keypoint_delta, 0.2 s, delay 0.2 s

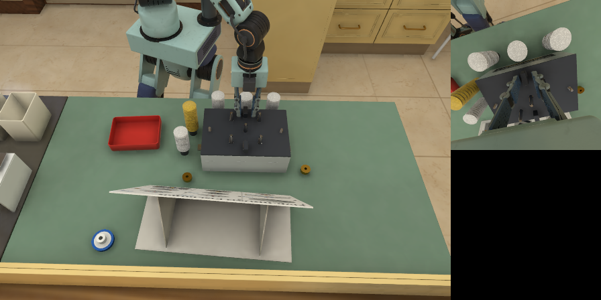R 61 738 643, 0 100 0, 100 0 -3, 32. Camera 858, 0 83 56, 100 0 0

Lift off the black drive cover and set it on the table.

R500500501532499498468499500
